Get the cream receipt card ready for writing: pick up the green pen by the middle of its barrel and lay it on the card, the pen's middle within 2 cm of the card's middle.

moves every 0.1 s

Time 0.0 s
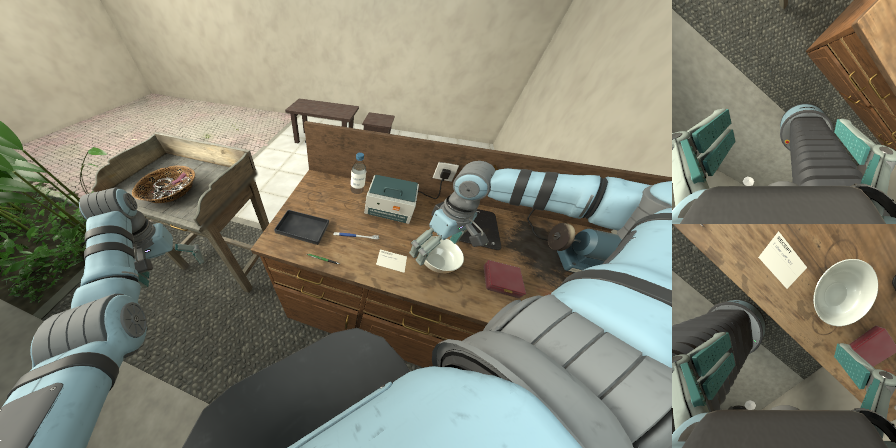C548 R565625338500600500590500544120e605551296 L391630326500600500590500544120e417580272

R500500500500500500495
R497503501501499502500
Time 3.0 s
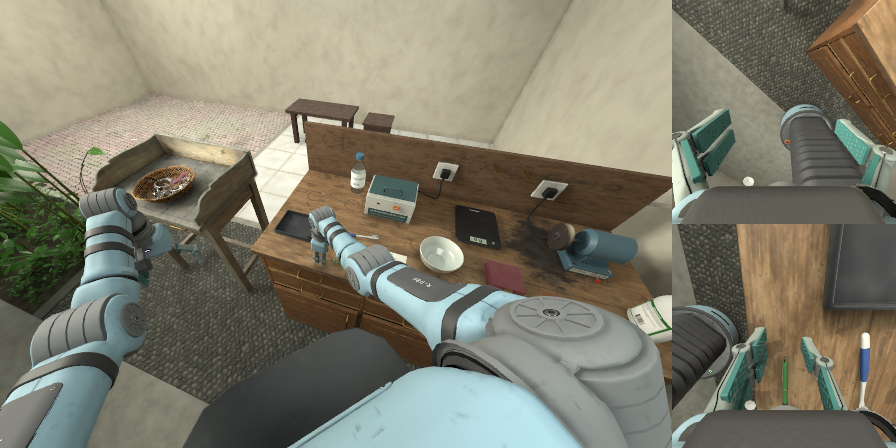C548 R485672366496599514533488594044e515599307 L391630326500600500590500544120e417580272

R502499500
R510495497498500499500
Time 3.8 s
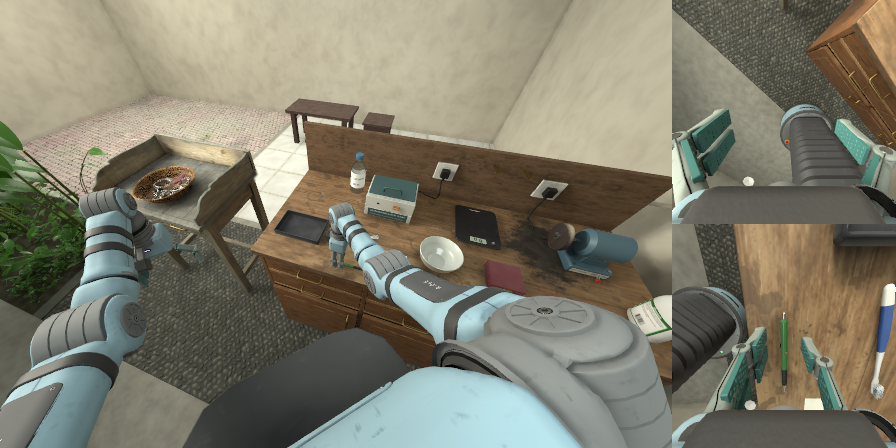C548 R501673362500600501533499594044e524603307 L391630326500600500590500544120e417580272

hold
hold
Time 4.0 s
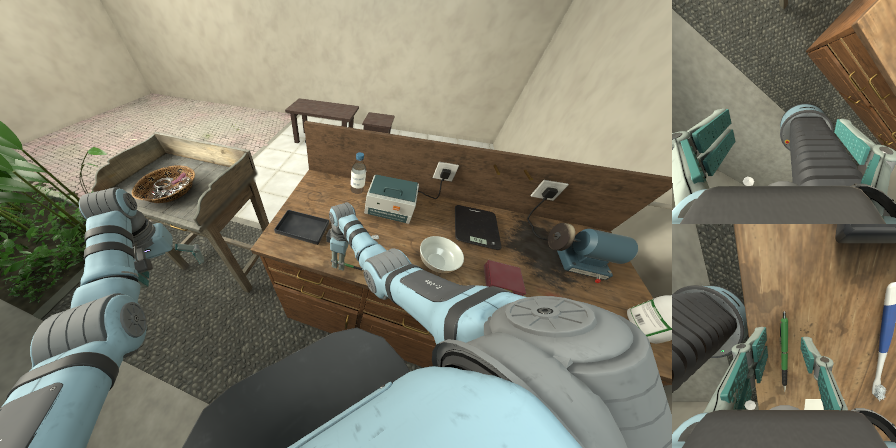C548 R502673362499600500533500594044e524603307 L391630326500600500590500544120e417580272

hold
R511498497
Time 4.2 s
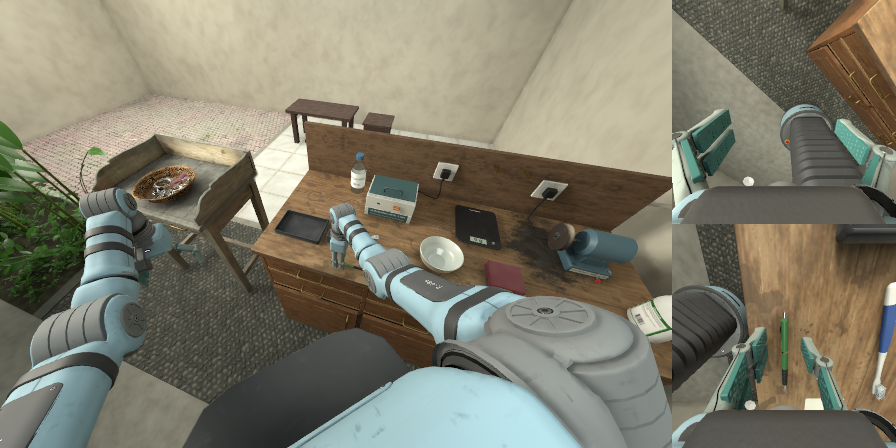C548 R502673362500600500533500594044e524603307 L391630326500600500590500544120e417580272

R520498495
R519503494
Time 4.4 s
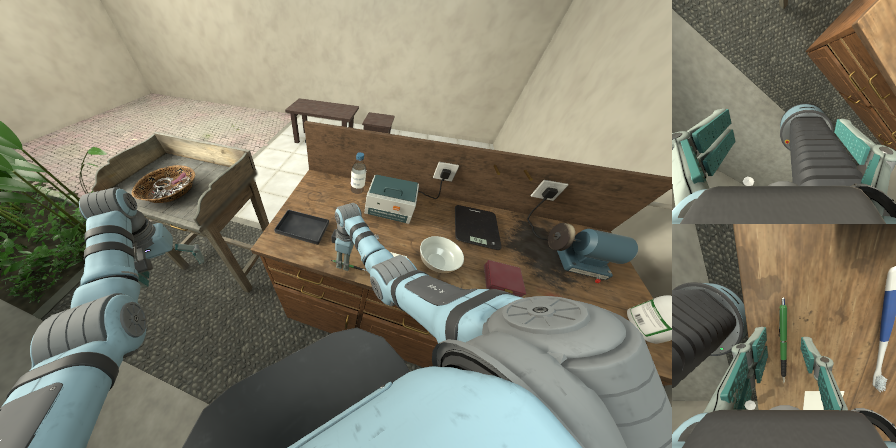C548 R507672361500600501533500594044e528606305 L391630326500600500590500544120e417580272

R512510496500500499484
R505511498
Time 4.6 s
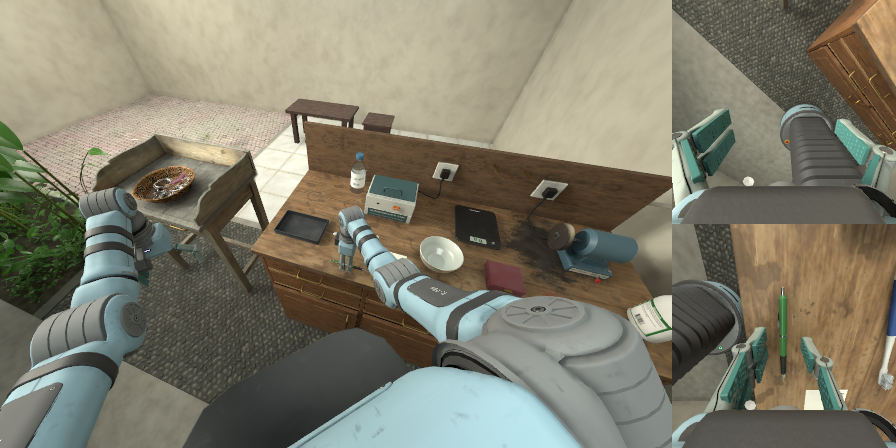C548 R509675360500600500533500594044e529607304 L391630326500600500590500544120e417580272

R501509499
hold
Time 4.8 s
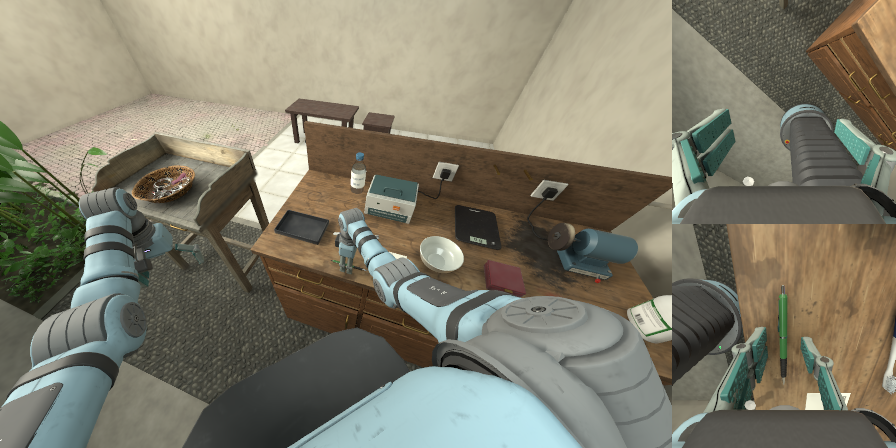C548 R509677360501600500533500594044e529607305 L391630326500600500590500544120e417580272

hold
hold
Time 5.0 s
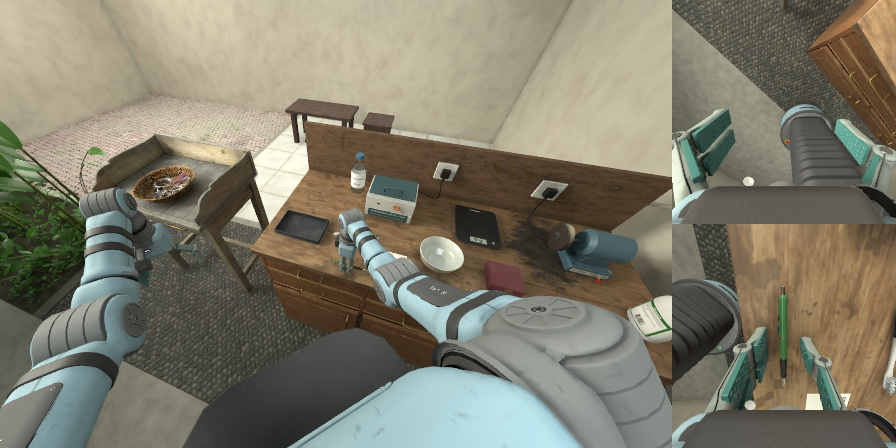C548 R509677360501600500533499594036e529607304 L391630326500600500590500544120e417580272

R501500499500500501465
hold
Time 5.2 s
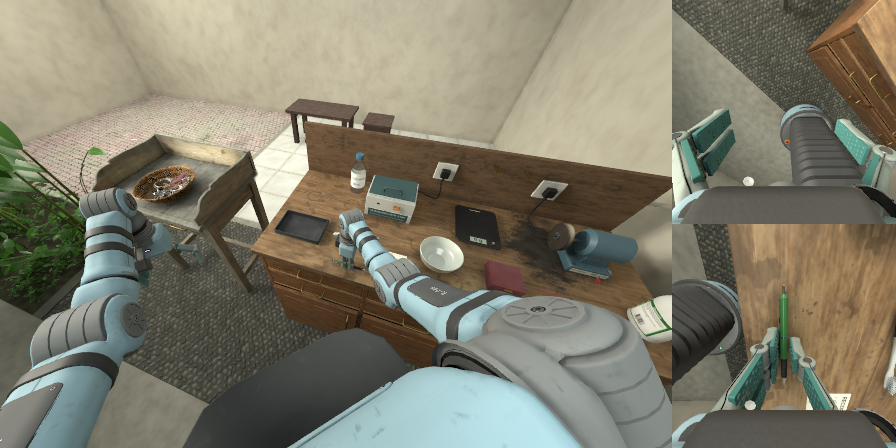C548 R509677360500600500533500594010e529607304 L391630326500600500590500544120e417580272

R500500500
hold
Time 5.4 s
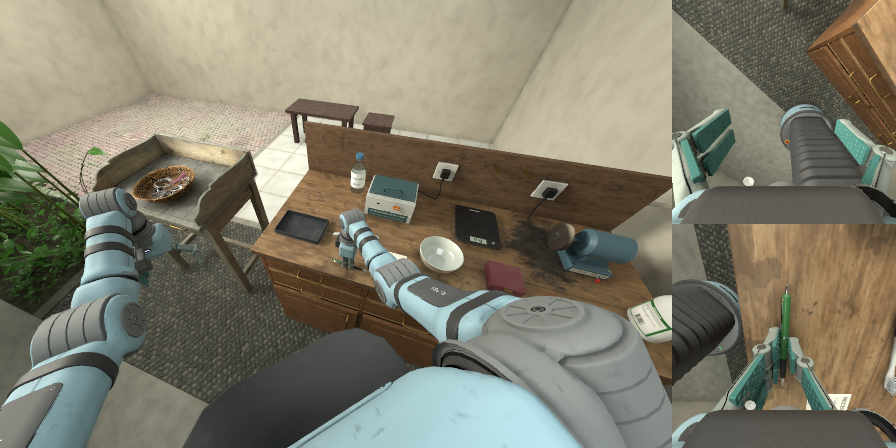C548 R509677360500600500533500594010e530607304 L391630326500600500590500544120e417580272

hold
R500500500500500500496
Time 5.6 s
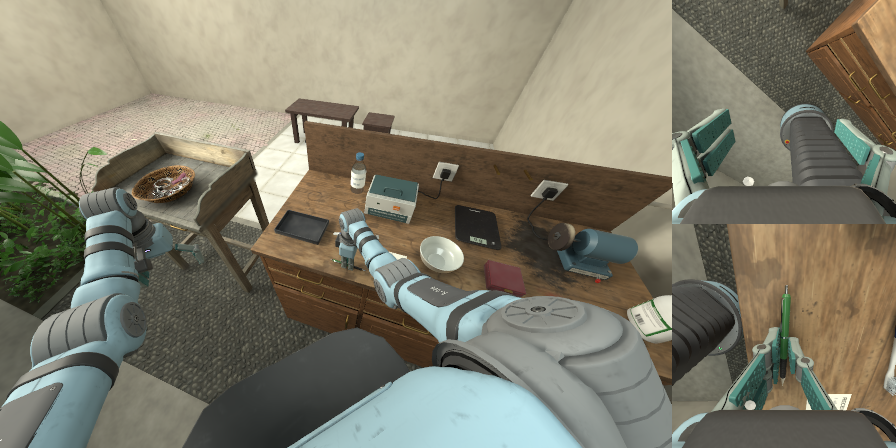C548 R509677360500600500533500594010e530607304 L391630326500600500590500544120e417580272

hold
hold
R500491500
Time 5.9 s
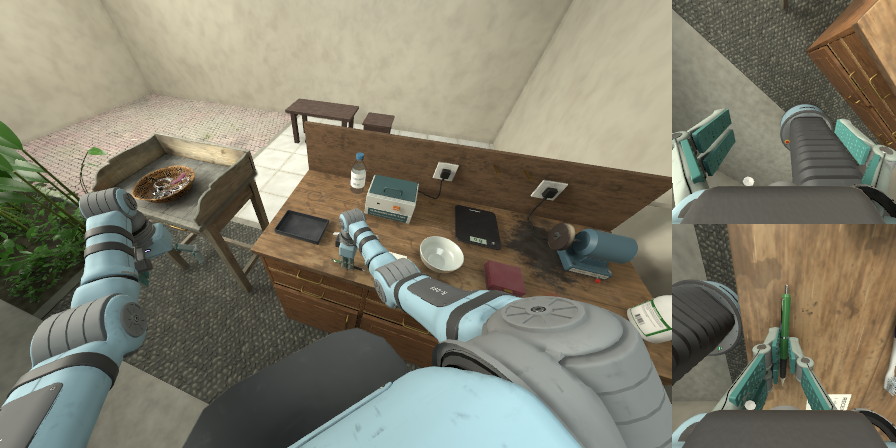C548 R509677360500600500533500594010e530607304 L391630326500600500590500544120e417580272

R502482500
R509476501
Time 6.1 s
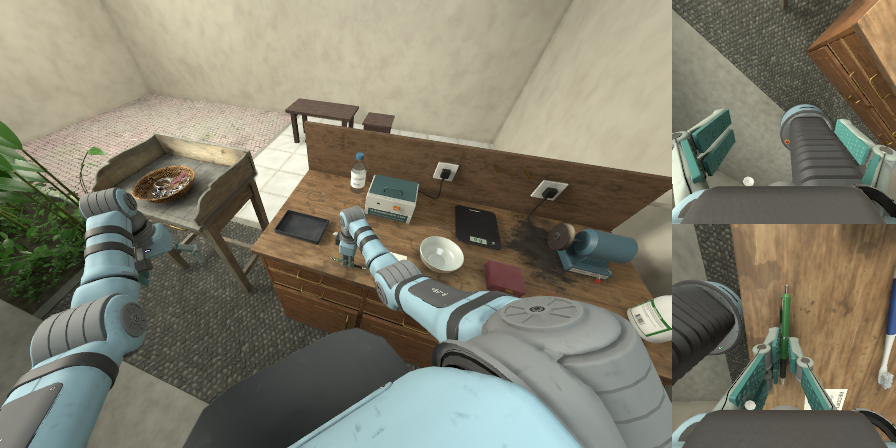C548 R509673360499600501533499594010e531608303 L391630326500600500590500544120e417580272

R519473502
R532478504
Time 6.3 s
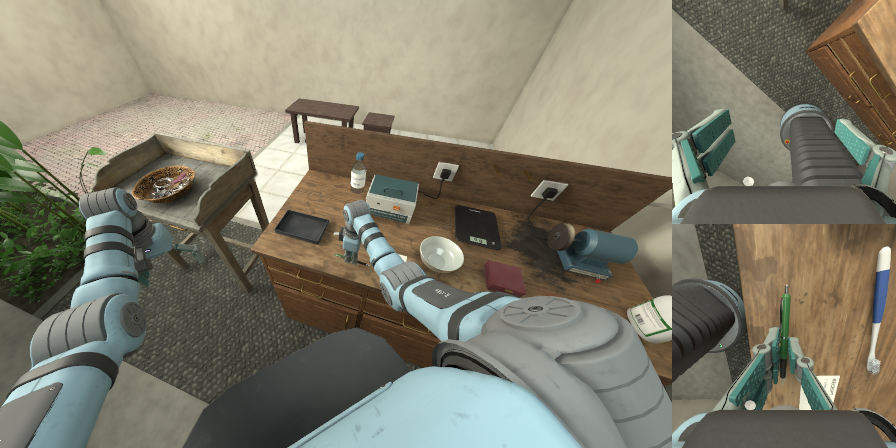C548 R513667361499600501533499594010e534609303 L391630326500600500590500544120e417580272

R543487506
R549494507
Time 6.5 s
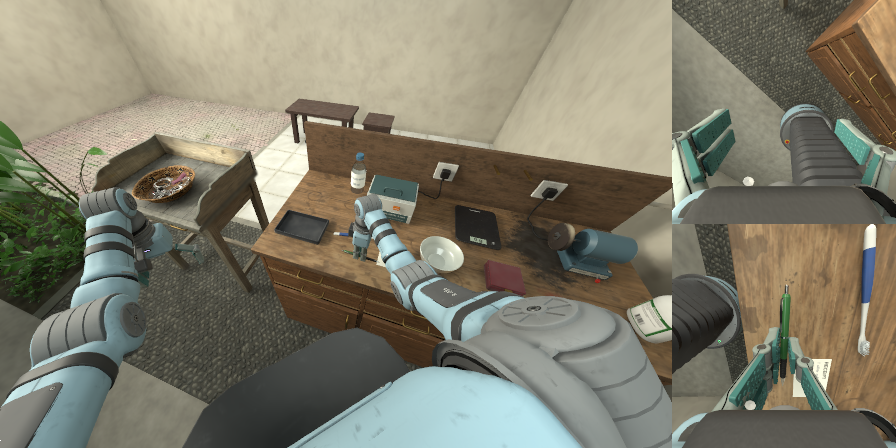C548 R519664362499600501533499594010e541609304 L391630326500600500590500544120e417580272

R550498507499500499500
R549503507
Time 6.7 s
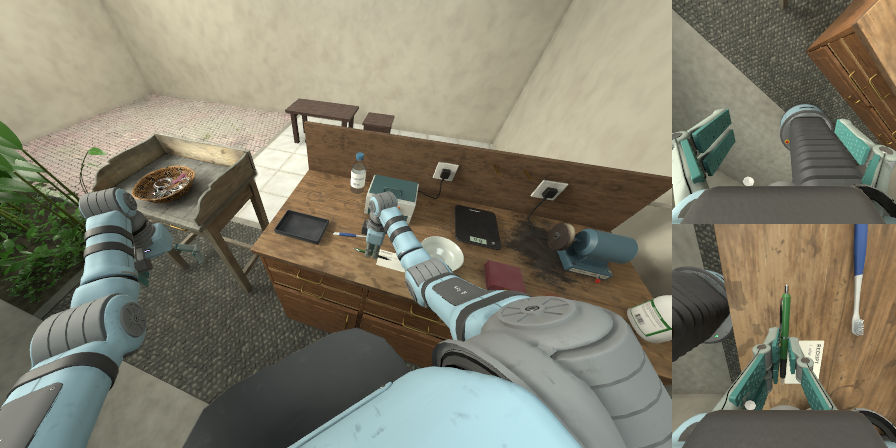C548 R532663363499600500533500594010e548608305 L391630326500600500590500544120e417580272

R547508506
R537515505
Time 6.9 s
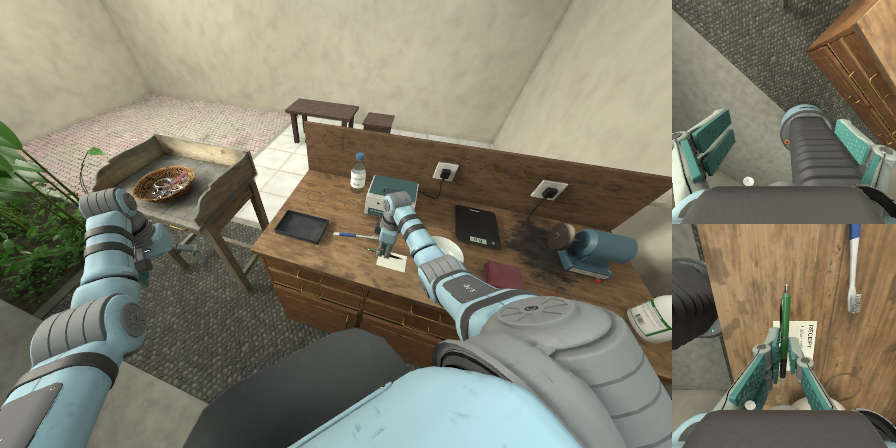C548 R542665365499600499533501594010e555606306 L391630326500600500590500544120e417580272

R527521504
R515522502
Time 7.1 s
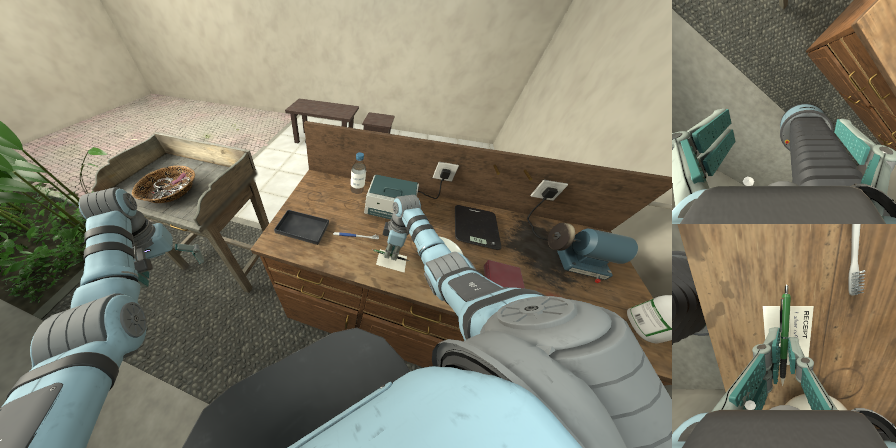C548 R548668365499600499533501594010e557605307 L391630326500600500590500544120e417580272

R505519501
R500513500
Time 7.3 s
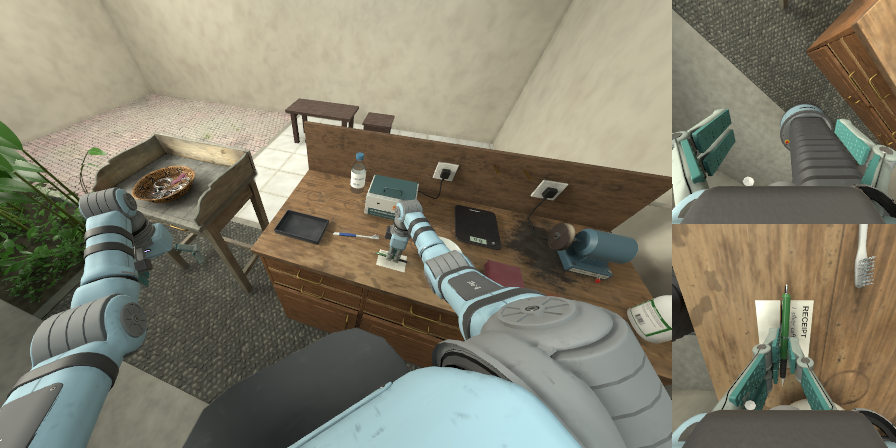C548 R550674366500600499533501594010e556604307 L391630326500600500590500544120e417580272

R499508500
R499504500
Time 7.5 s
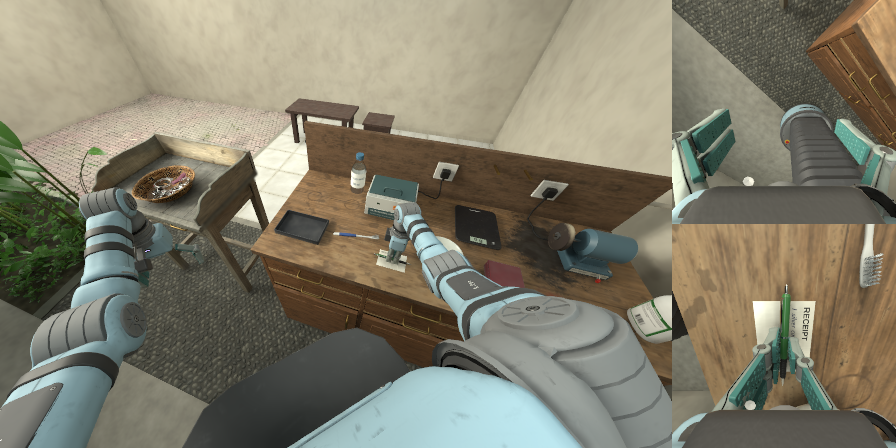C548 R550676366500600500533500594010e555604307 L391630326500600500590500544120e417580272

hold
hold
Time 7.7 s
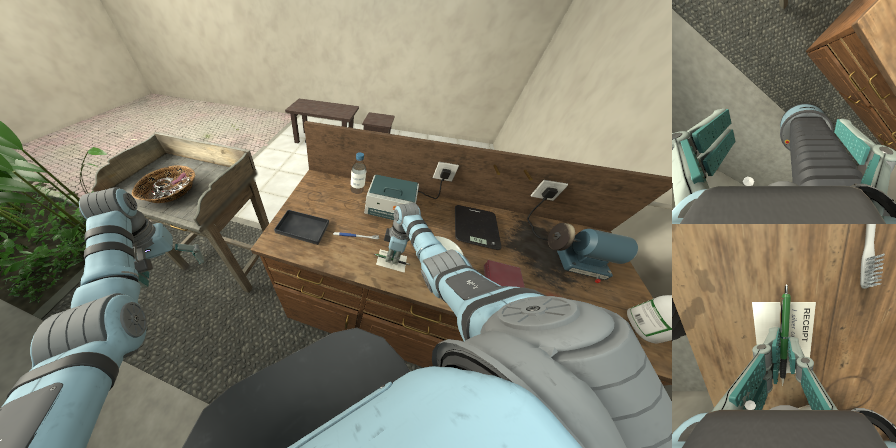C548 R550676366500600500533500594010e555604308 L391630326500600500590500544120e417580272

R500500499500500500512
hold
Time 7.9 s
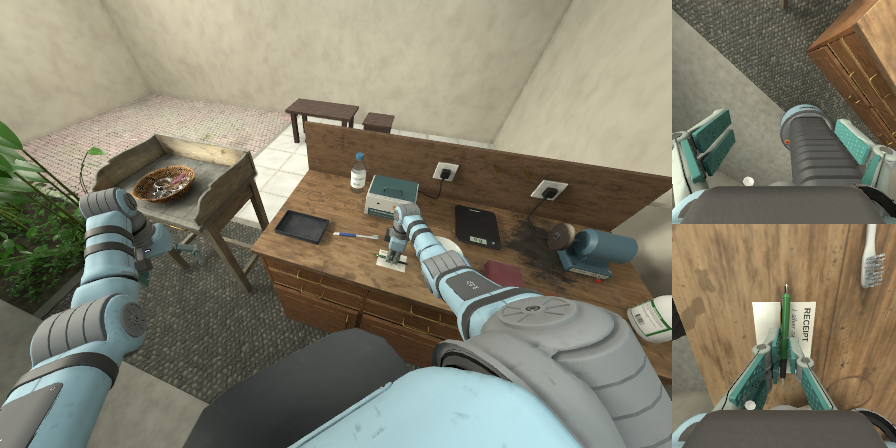C548 R550676366500600500533500594014e555604307 L391630326500600500590500544120e417580272

R500500500
hold
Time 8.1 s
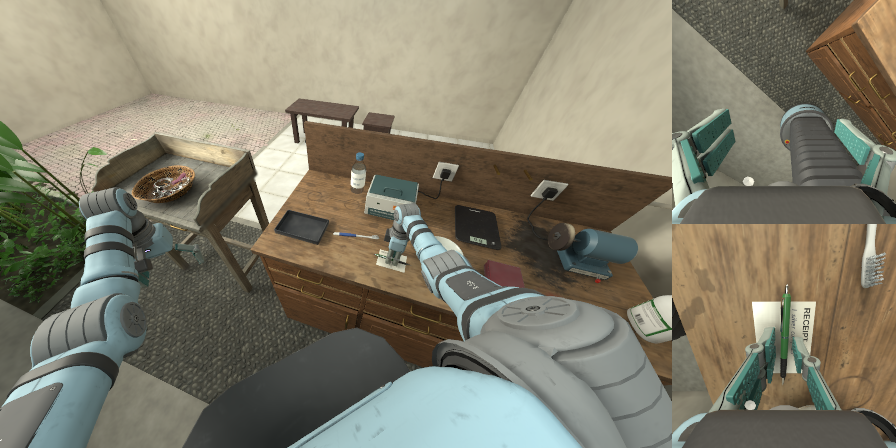C548 R550677366500600500533500594022e555604308 L391630326500600500590500544120e417580272

R500498500
R500490500
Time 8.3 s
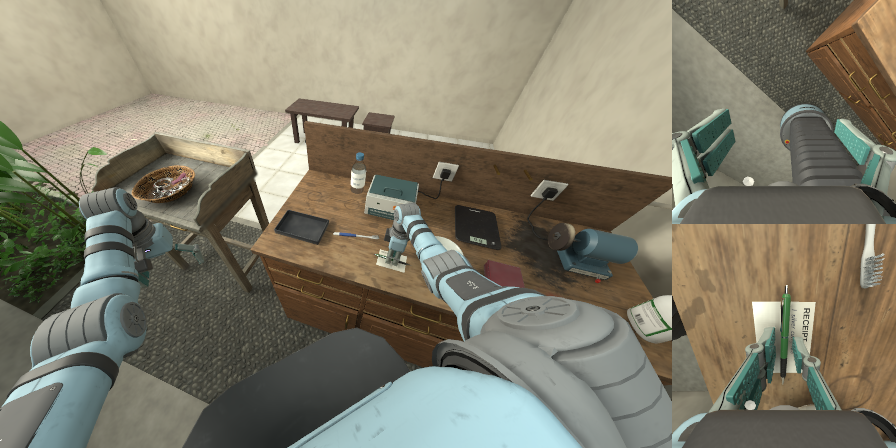C548 R550676366500600500533500594022e555604307 L391630326500600500590500544120e417580272

R500480500500500500540
R500467499500500500540
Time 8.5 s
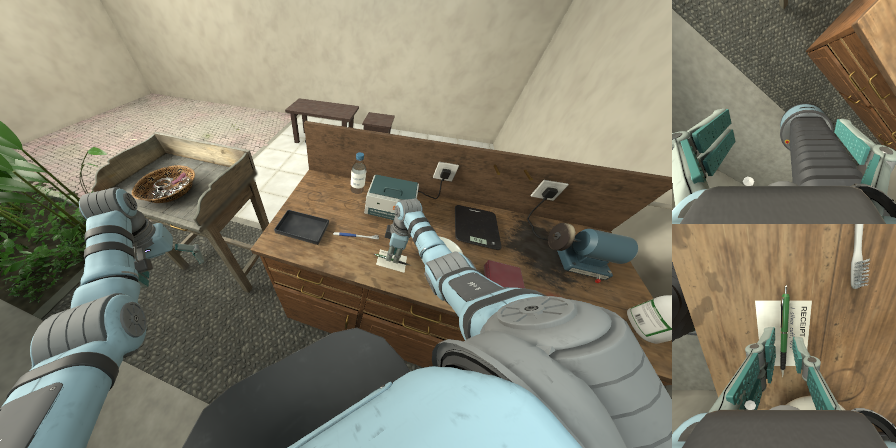C548 R550670366500600500533499594025e557605307 L391630326500600500590500544120e417580272

R500457499500500500540
R500459499499500500540
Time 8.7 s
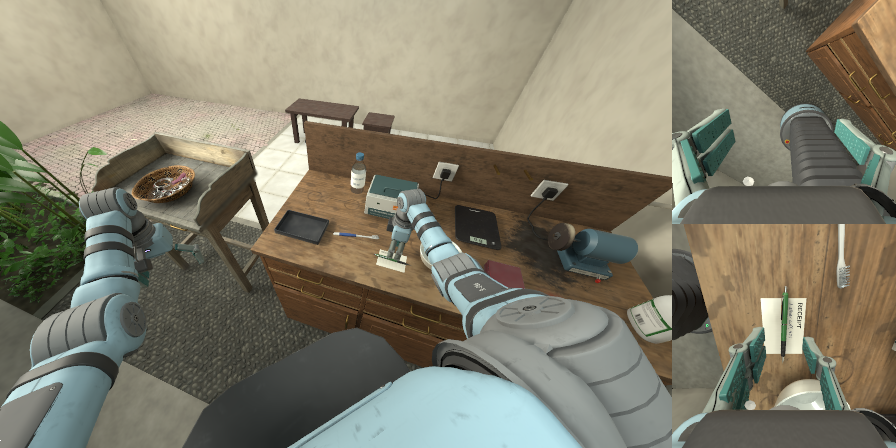C548 R550660366501600501533499594058e560604306 L391630326500600500590500544120e417580272

R501468500499500501540
R501482500499500501540
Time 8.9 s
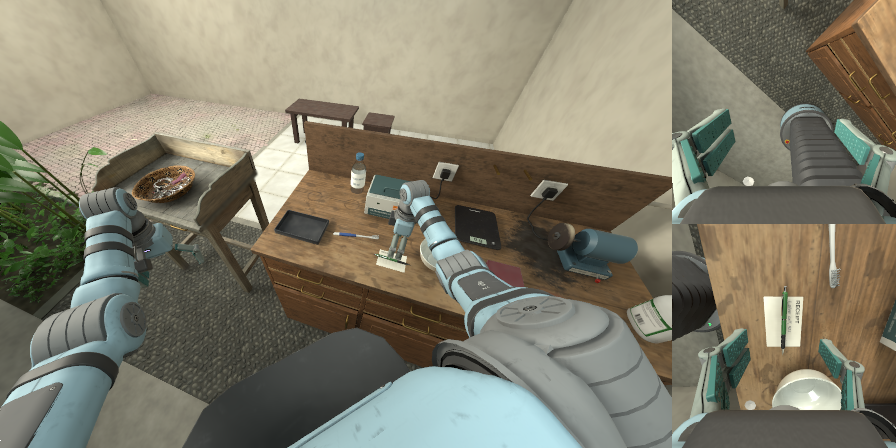C548 R550654366500600501533499594093e562603307 L391630326500600500590500544120e417580272

R500495500499500500532
hold
